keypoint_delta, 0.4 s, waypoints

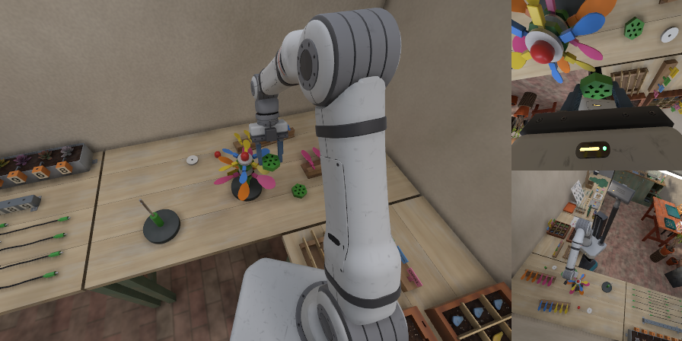R 47 560 461, 9 89 -45, 98 -1 18, 55. Base. Head 11 53. Camera 801, 0 80 60, 100 0 0

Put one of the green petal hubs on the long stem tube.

R360466474511498499491499499 B500500500
